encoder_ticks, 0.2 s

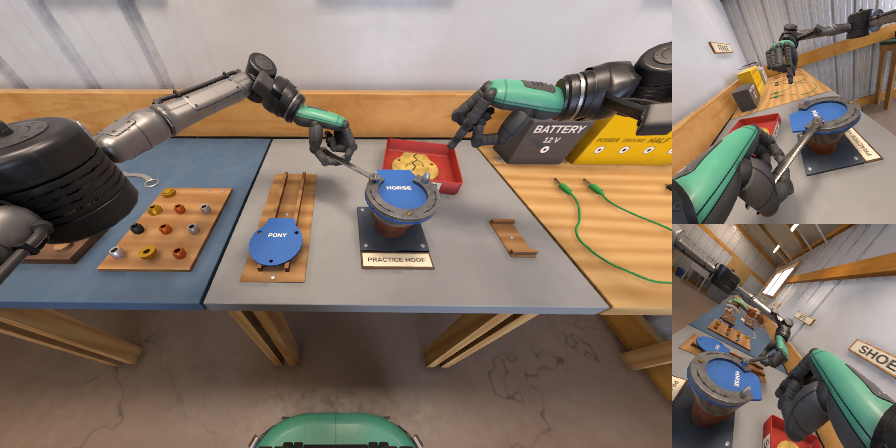R joints 107 72 -87 93 152 -55 -67, 555 -210 183, 18 52 -84, 27 79 55, 0, tips 21 44 80, 17 47 124, 6 44 74, -10 40 67, -22 39 60. L joints 103 16 -87 44 140 -78 -51, 605 -10 104, -33 -27 -90, -18 96 -21, 0, tips 18 -40 106, 19 -49 107, 7 -46 62, -10 -44 56, -22 -42 51. Torso joints 171. Base. Head 0 34. Camera 182 0 373, 68 0 -73, 0 -100 0
3262,2866,1054,3109,3777,1423,1288,0,21,44,80,17,47,124,6,44,74,-10,40,67,-22,39,60,3215,2226,1055,2546,3642,1164,1467,0,18,-40,106,19,-49,107,7,-46,62,-10,-44,56,-22,-42,51,171,0,0,2048,2047,2439

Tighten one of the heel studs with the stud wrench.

3262,2866,1054,3110,3777,1423,1288,0,21,44,80,17,47,125,6,44,74,-10,40,67,-22,39,60,3188,2271,1088,2613,3629,1198,1517,0,21,-59,94,23,-34,95,7,-46,62,-10,-44,55,-22,-42,50,172,0,0,2048,2048,2439
